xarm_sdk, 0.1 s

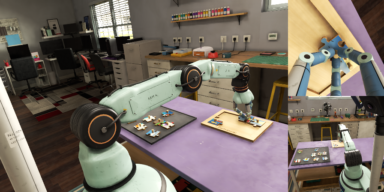R -185 -754 860, -9 -20 -98, -96 -24 14, 7, tips 0 -11 146, 10 7 146, -11 6 147. Base. Camera -530 262 1379, 69 -64 -34, -71 -69 -13
arm.set_servo_cartesian([-185.5, -754.2, 859.7, 171.8, -9.5, -74.5])
arm.set_gripper_position(45)
arm.move_thumb(0.0, -11.3, 146.1)
arm.move_index(9.5, 6.7, 145.6)
arm.move_middle(-10.7, 6.0, 147.1)
base.move(0.0, 0.0, 0.0)

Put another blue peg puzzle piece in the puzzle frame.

arm.set_servo_cartesian([-185.5, -754.2, 856.7, 171.9, -9.5, -74.6])
arm.set_gripper_position(0)
arm.move_thumb(0.0, -6.1, 143.5)
arm.move_index(3.0, 3.7, 142.1)
arm.move_middle(-3.5, 1.3, 143.0)
